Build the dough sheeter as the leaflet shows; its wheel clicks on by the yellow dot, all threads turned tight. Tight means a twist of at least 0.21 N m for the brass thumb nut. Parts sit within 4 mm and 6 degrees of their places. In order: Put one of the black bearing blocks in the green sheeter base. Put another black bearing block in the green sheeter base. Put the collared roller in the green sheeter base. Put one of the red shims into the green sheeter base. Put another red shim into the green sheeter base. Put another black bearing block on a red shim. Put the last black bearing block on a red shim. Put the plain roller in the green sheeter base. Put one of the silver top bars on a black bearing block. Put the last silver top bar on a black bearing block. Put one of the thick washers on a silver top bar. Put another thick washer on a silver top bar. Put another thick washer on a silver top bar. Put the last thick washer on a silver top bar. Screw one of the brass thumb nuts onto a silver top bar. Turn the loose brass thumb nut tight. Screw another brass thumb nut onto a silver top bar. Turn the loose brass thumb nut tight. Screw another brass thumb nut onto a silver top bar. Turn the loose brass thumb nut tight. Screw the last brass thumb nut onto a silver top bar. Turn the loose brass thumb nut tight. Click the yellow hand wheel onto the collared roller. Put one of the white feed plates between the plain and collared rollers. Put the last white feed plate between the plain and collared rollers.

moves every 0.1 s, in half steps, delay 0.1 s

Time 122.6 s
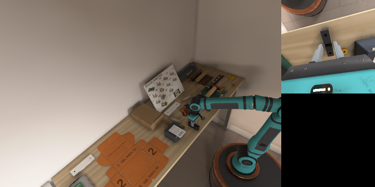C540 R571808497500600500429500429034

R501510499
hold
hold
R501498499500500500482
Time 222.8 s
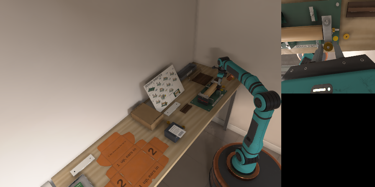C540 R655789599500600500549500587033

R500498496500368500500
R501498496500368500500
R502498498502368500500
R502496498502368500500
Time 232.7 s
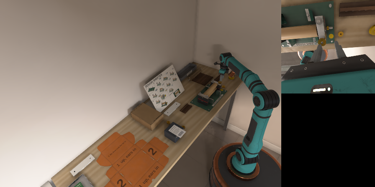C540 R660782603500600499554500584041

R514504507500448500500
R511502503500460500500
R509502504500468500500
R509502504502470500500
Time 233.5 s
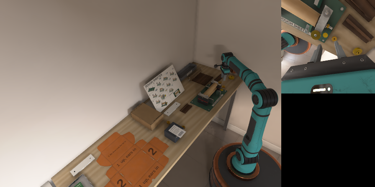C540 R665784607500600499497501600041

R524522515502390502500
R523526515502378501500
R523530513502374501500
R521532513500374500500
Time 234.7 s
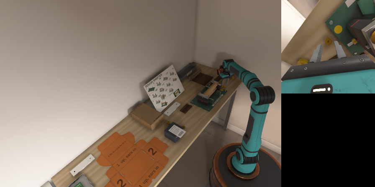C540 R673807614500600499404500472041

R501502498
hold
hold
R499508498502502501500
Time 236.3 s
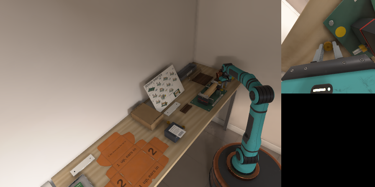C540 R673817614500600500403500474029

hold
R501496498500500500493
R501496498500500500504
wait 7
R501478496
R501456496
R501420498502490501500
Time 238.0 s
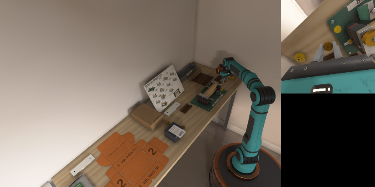C540 R672799614500600500412500453029

R474440496500378500500
R470448494500376500500
R465456496500376500500
R462464494500376500500
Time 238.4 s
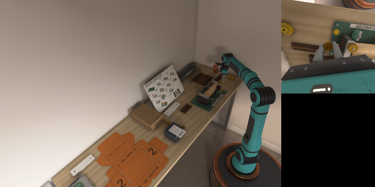C540 R667789613500600501466501406029

R457470495500376500500
R453474493500376500500
R453476492498376500500
R448478491500376500500
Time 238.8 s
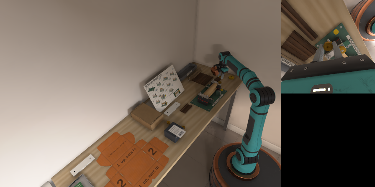C540 R659784613500600500540500408029

R445480492500378500500
R440482491500382500500
R438484491500392500500
R448496492498418501500
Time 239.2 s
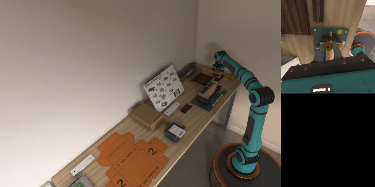C540 R649781612500600500591500459029

R462508494500448500500
R481512496500474500500
hold
R500498496
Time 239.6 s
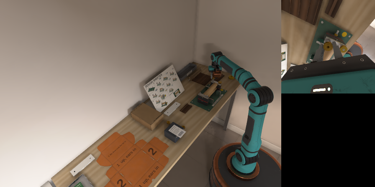C540 R643782611500600500599500490029

hold
hold
R500506498
R500514498500500502500
R500518498
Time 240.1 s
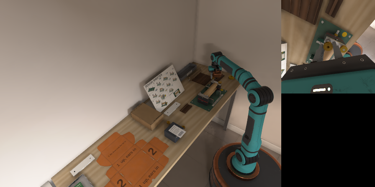C540 R643782611500600500599500490029

R502516498
R502516498
R502516496
R502514496
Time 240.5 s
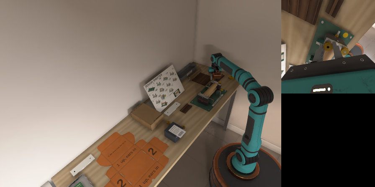C540 R643786611499600500599501490029

R502508496
hold
hold
hold
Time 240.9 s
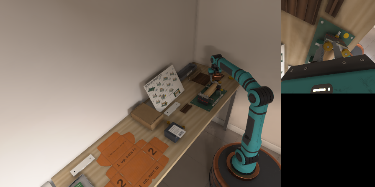C540 R643788611499600500599500490029

R500496498500544500500
R500498498500590500500
R500498498500624500500
R501498497500632500500
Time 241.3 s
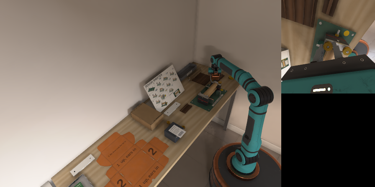C540 R643788611500600500595500468029

R502498499500632500500
R501498499500632500500
R501498498500632500500
R501498498500632500500
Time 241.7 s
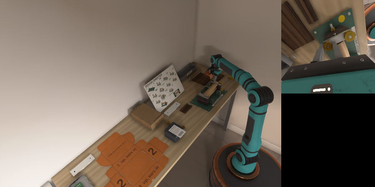C540 R643788611500600500543500410029

R500498498500634500500
R502498498500634500500
R502498498500634500500
R501498497500632500500
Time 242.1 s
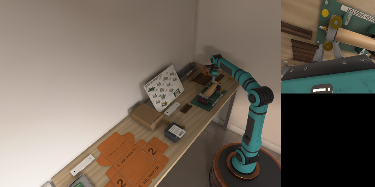C540 R643788611500600500464500407029

R502498496500632500500
R501498496500634500500
R502498497500634500500
R502498496500634500500
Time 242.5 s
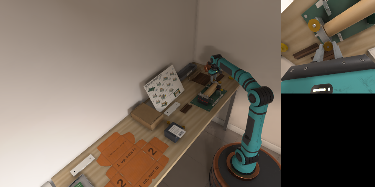C540 R643788611500600500408500462029

R501498496500632500500
R500498496500632500500
R501498496500634500500
R500498496500634500500
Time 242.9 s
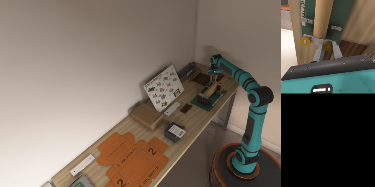C540 R643788611501600500409500541029

R500498497500634500500
R500498497500632500500
R499498497500632500500
R499498497500632500500
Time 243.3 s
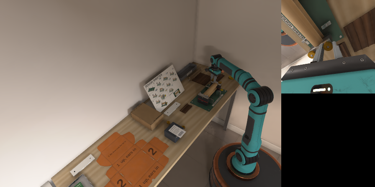C540 R643788611501600500467500594029

R500498498500634500500
R500498498500634500500
R499498498500614500500
R499498498500584500510
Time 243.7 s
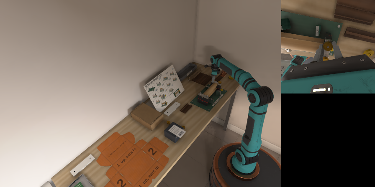C540 R643788611500600499546500589029

R500498497500524500505
R500498497501454501500
R500498497501398501500
R499498499500372500500
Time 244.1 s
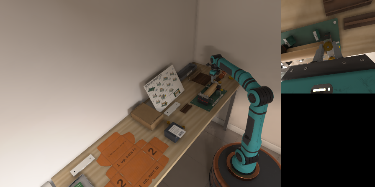C540 R643788611500600499566500575029

R499498498500366500500
R501496497500366500500
R502496498500366502500
R502496496502366500500
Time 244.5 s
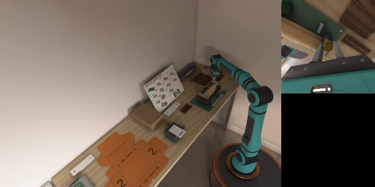C540 R643789611500600499494501600034

R501498498502366501500
R502496496502368501500
R501496498500368500500
R502496499500368500500
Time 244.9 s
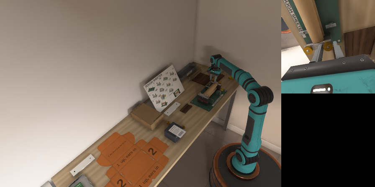C540 R643789611500600500423500564034

R501498497500366500500
R501498498500366500500
R502498496500368500500
R500496498500368502500
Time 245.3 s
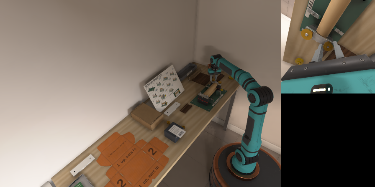C540 R643789611501600500401501488034

R501496498499368502500
R501496498502366501500
R500498497501366501500
R500498497500368500500
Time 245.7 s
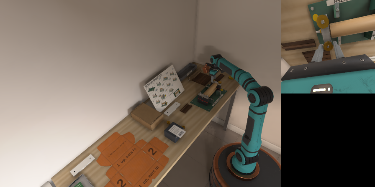C540 R643788611500600500440500420034

R501498497500368500500
R501498498500368500500
R502496496500366500500
R501496496500366500500
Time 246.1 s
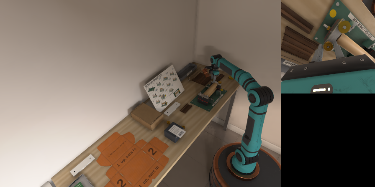C540 R643789611500600501517501401034

R501498498500366500500
R501498498500368500500
R501498499500376500500
R501496497500402500500
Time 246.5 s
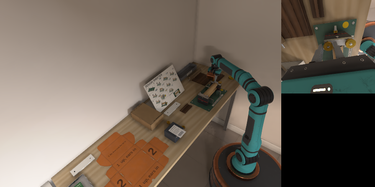C540 R643789611499600500583501445034

R501496497500434500500
R501496498500466500500
hold
hold
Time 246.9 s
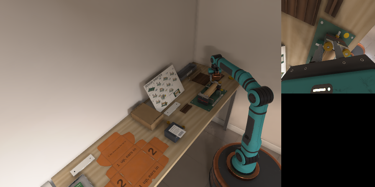C540 R643788611499600500599501489034

hold
R500498496500546500490
R500498496500592500500
R502498498500624500500
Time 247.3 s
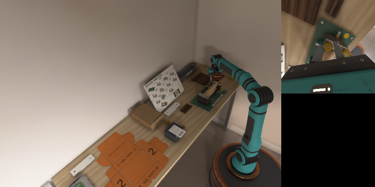C540 R643788611499600500599501485032

R501498497500632500500
R501498497500632500500
R500498497500634500500
R501498498500634500500
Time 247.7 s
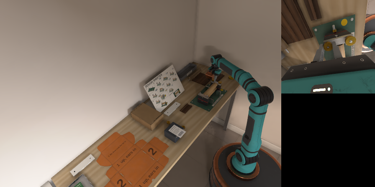C540 R643789611500600500560500420027

R501498498500634500500
R500498498500632500500
R500498498500632500500
R500498498500632500500
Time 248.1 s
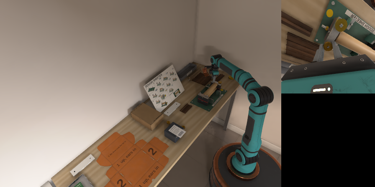C540 R643789611500600500483500401027

R501498497500634500500
R501498497500634500500
R500498497500634500500
R501498498500632500500
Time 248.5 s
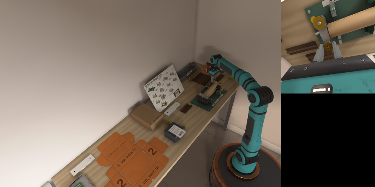C540 R643789611500600500417500444027

R501498498500632500500
R500498498500634498500
R500498498500634498500
R502498498500634498500
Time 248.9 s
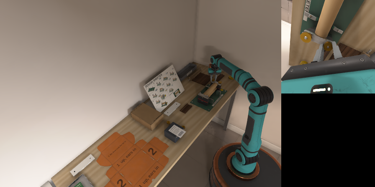C540 R643789611500600500402500522027

R501498497500632500500
R500498497500632500500
R500498497500632500500
R501498498500634500500
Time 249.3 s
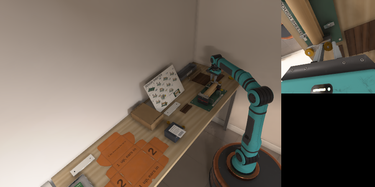C540 R643789611500600500449500586027

R501498498500634500500
R500498498500634500500
R500498498500632500500
R501498498499614498500
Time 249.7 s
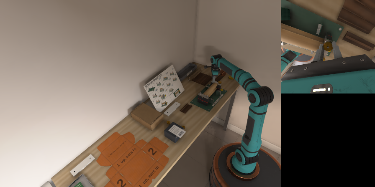C540 R643789611500600500527500596027

R501498497499586498510
R500498497500524500506
R500496497500452500500
R501496496500398500500
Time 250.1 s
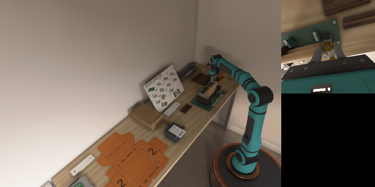C540 R643789611500600500573500568034

R502496499500374500500
R501498497500368500500
R501496497500366500500
R501496496500366500500
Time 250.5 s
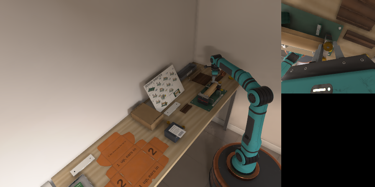C540 R643789611500600500514500599033

R502496498500366500500
R501498498500368500500
R501498498502368501500
R500498497502368501500
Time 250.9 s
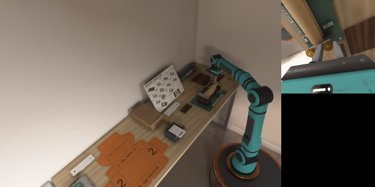C540 R643789611501600499438501578033

R502496496501366502500
R501496497500366500500
R501496498500366500500
R502498498500368500500
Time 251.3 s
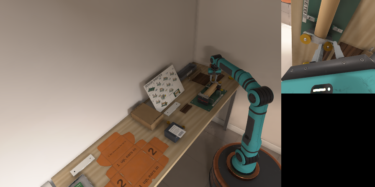C540 R643789611500600500400500508033

R500498498500368500500
R501498498500368500500
R501496498500366500500
R503496497499366501500
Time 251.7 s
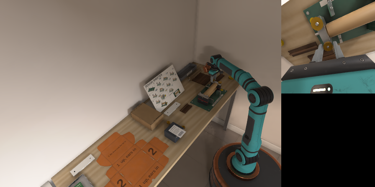C540 R643789611501600500425501434033

R502496496498368501500
R501498497500368500500
R500498498500368500500
R500498498500366500500
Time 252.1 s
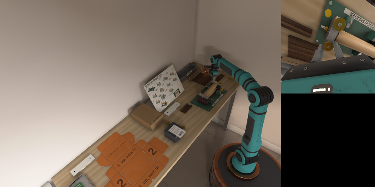C540 R643789611500600500496500400033

R500498498500366500500
R501498498500366500500
R502496497500368500500
R501496496500376500500
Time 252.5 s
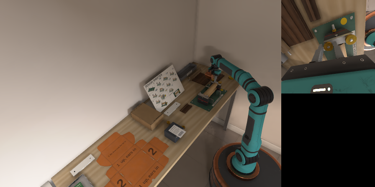C540 R643789611500600500570500429033

R501496497500402500500
R501498497500434500500
R501498498500466500500
hold
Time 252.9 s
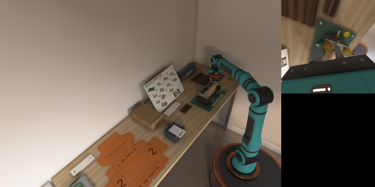C540 R643789611500600500599500485033

hold
hold
R500496498500546500491
R500496498500592500500
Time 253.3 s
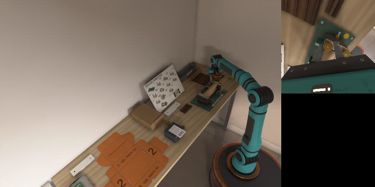C540 R643789611500600500600500491033

R500498498500624500500
R501498497500632500500
R501498497500632500500
R500498497500634500494
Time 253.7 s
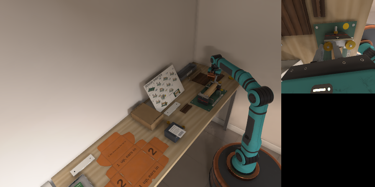C540 R643789611500600500575500434029

R501498498500634500500
R501498498500634500500
R500498498500632500500
R500498498500632500500
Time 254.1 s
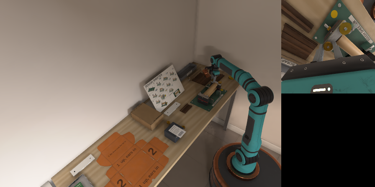C540 R643789611500600500503500400029

R500498498500632500500
R501498497500634500500
R501498497500634500500
R500498497500634500500
